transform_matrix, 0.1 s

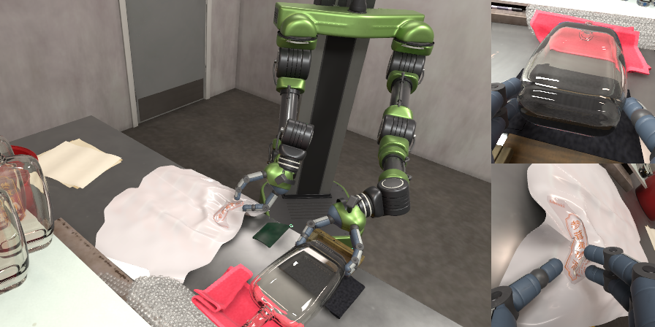R 604 -447 786, 23 -83 -51, -45 -55 70, 21, tips 0 -19 145, 12 19 147, -12 19 146. L 819 -286 806, 69 -63 -35, -67 -74 0, 103, tips 0 60 146, 12 -59 147, -12 -60 147. Camera 1350 -570 1403, -83 13 -55, 11 99 7
right matrix: 0.866 -0.447 0.226 0.604 -0.070 -0.555 -0.829 -0.447 0.496 0.702 -0.512 0.786; gripper: 0.021; thumb: 0.000 -0.019 0.145; index: 0.012 0.019 0.147; middle: -0.012 0.019 0.146
left matrix: 0.264 -0.675 0.689 0.819 -0.236 -0.738 -0.632 -0.286 0.935 0.004 -0.354 0.806; gripper: 0.103; thumb: 0.000 0.060 0.146; index: 0.012 -0.059 0.147; middle: -0.012 -0.060 0.147

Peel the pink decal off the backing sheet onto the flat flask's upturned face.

right matrix: 0.867 -0.445 0.223 0.599 -0.071 -0.554 -0.829 -0.453 0.493 0.703 -0.513 0.784; gripper: 0.026; thumb: 0.000 -0.024 0.146; index: 0.012 0.020 0.147; middle: -0.012 0.020 0.146
left matrix: 0.265 -0.673 0.691 0.820 -0.236 -0.740 -0.630 -0.287 0.935 0.004 -0.355 0.805; gripper: 0.088; thumb: 0.000 0.051 0.147; index: 0.012 -0.053 0.148; middle: -0.012 -0.050 0.148
